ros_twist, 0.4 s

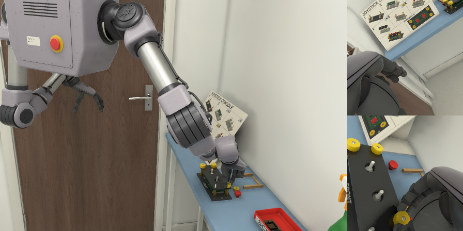R 283 -505 864, -1 1 -100, 99 -16 -1, 17, tips 14 31 124, 22 62 125, 5 63 125, -12 42 57, -28 39 52. L 320 189 1019, 0 0 -100, -70 72 0, 96, tips 15 12 123, 26 -105 124, 5 -106 125, -16 -106 122, -40 -102 103. Base. Camera -721 -684 1484, 87 37 -34, 41 -91 6

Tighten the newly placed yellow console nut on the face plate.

right_twist: {linear: {x: 0.004, y: -0.001, z: 0.000}, angular: {x: -0.01, y: -0.01, z: -1.93}}
right_gripper: {position: 0.002}
right_thumb: {thumb_x: 0.000, thumb_y: 0.000, thumb_z: 0.000}
right_index: {index_x: 0.000, index_y: 0.000, index_z: 0.000}
right_middle: {middle_x: 0.000, middle_y: 0.000, middle_z: 0.000}
right_ring: {ring_x: 0.000, ring_y: 0.000, ring_z: 0.000}
right_little: {little_x: 0.000, little_y: 0.000, little_z: 0.000}
left_twist: {linear: {x: 0.000, y: 0.000, z: 0.000}, angular: {x: 0.00, y: 0.00, z: 0.00}}
left_gripper: {position: 0.096}
left_thumb: {thumb_x: 0.000, thumb_y: 0.000, thumb_z: 0.000}
left_index: {index_x: 0.000, index_y: 0.000, index_z: 0.000}
left_middle: {middle_x: 0.000, middle_y: 0.000, middle_z: 0.000}
left_ring: {ring_x: 0.000, ring_y: 0.000, ring_z: 0.000}
left_little: {little_x: 0.000, little_y: 0.000, little_z: 0.000}
cmd_vel: {linear: {x: 0.000, y: 0.000}, angular: {z: 0.000}}
